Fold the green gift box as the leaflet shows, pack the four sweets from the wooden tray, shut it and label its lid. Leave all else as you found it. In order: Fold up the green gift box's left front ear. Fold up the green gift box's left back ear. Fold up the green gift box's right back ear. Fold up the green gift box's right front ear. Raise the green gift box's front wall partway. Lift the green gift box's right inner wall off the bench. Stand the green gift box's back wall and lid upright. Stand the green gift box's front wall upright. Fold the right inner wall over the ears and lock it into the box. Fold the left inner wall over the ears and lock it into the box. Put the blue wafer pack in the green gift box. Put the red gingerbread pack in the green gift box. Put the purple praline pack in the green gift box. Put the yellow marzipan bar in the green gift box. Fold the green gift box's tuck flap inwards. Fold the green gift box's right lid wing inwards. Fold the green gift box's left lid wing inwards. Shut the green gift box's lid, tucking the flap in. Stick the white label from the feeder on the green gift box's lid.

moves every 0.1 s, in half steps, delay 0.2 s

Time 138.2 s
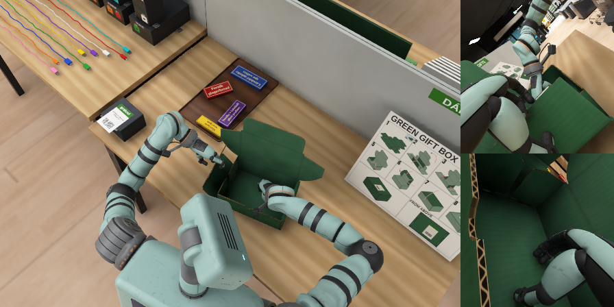C559 R527835408500600500474500597049t512509605i517571605m504569605e589780337 L482808424532594485416535541031t513490591i513430592m505464562e409813398

L438478530e464468507
L444472527
L466482516
L490492504
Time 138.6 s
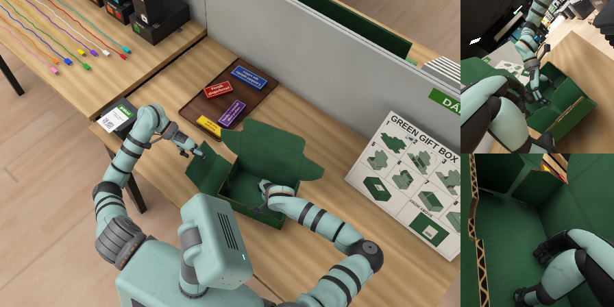C559 R527835408500600500474500597049t512508605i517571605m503569605e589780337 L467807431532594485416535541032t513491591i513430592m505464562e399808398

hold
hold
hold
Lt500501503i500498504m500500503
